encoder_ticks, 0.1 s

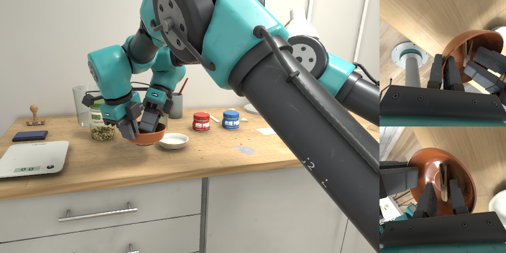R joints -21 67 37 13 80 158, 777 67 103, -14 52 -85, 62 -62 -48, 26. L joints -12 48 69 -4 60 28, 758 135 108, 7 -30 -95, 25 -92 31, 7. Camera 94 525 383, 70 -64 -32, -67 -75 2
1813,2806,2474,2201,2955,3848,26,1916,2591,2829,2008,2735,2365,7

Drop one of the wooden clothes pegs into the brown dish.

1812,2789,2487,2188,2942,3849,26,1916,2590,2829,2010,2735,2364,1
